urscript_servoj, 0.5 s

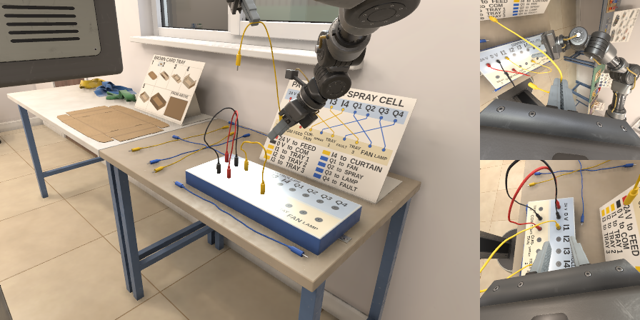R joints 82 21 -114 68 -33 32 48, 594 -77 917, -11 63 -77, 98 17 0, 36. L joints 101 18 -94 67 -60 46 -51, 604 25 1196, -20 -69 -70, -35 -61 71, 2. Torso joints 830. Base. Camera -83 -600 1208, 66 64 -40, 70 -71 1
servoj([1.4288, 0.3617, -1.9911, 1.1836, -0.5818, 0.5574, 0.8436]) # right
rq_move(171) # right
servoj([1.7655, 0.3101, -1.6404, 1.1657, -1.0542, 0.8004, -0.8844]) # left
rq_move(250) # left
set_torso([0.830])
set_base([0.000, 0.000, 0.0000])

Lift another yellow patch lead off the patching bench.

servoj([1.6697, 0.3473, -1.5405, 1.3779, -1.0086, 0.6180, -0.7559]) # left
rq_move(255) # left
set_base([0.000, 0.000, -0.0003])
